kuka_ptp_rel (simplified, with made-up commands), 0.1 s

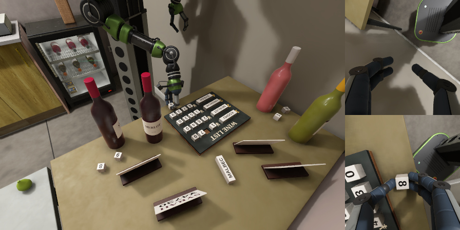R joints -10 -29 97 -44 -55 -110, 265 -265 844, -9 -11 -99, -75 66 0, 22, tips 0 -20 145, 12 19 147, -12 19 147. L joints 7 -60 144 -3 -105 -7, 117 225 1045, 33 0 -95, -95 0 -33, 36, tips 0 27 145, 12 -26 146, -12 -26 146. Torso joints 831. Base. Camera 516 -819 1389, -28 64 -72, 92 40 -1

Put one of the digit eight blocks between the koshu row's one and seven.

R: PTP_REL {A1 0.35, A2 1.24, A3 0.92, A4 0.83, A5 -5.15, A6 2.57}
R: GRIP(5.3)
R: SET_thumb({thumb_x 0.0, thumb_y 1.9, thumb_z -0.9})
R: SET_index({index_x 0.0, index_y -1.5, index_z -0.5})
R: SET_middle({middle_x 0.0, middle_y -1.7, middle_z -0.4})
L: PTP_REL {A1 0.04, A2 0.02, A3 0.00, A4 -0.02, A5 -0.01, A6 -0.05}
L: GRIP(35.9)
